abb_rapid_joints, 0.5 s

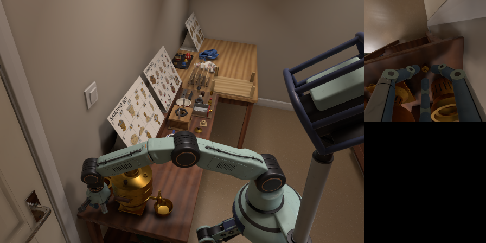R joints 4 50 52 -5 68 65, 638 -73 38, -1 -10 -99, 39 -92 9, 28, tips 0 -22 146, 19 11 147, -18 11 147. Torso joints 144. Base. Camera 474 652 1039, -17 -78 -61, -98 17 6
MoveAbsJ [4.2,49.7,51.6,-5.5,67.6,65.2], vmax, fine, tool0;
g_MoveTo 27.6;
Set_thumb [0.0,-22.1,146.5];
Set_index [18.9,11.0,146.7];
Set_middle [-18.5,10.8,146.7];
Set_torso [143.7];
Set_base [0.0,0.0,0.0];

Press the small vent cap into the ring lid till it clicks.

MoveAbsJ [4.4,51.2,52.2,-5.5,65.5,65.3], vmax, fine, tool0;
g_MoveTo 27.5;
Set_thumb [0.0,-22.6,146.5];
Set_index [18.6,10.7,146.8];
Set_middle [-19.0,10.8,146.8];
Set_base [-0.2,0.0,0.0];
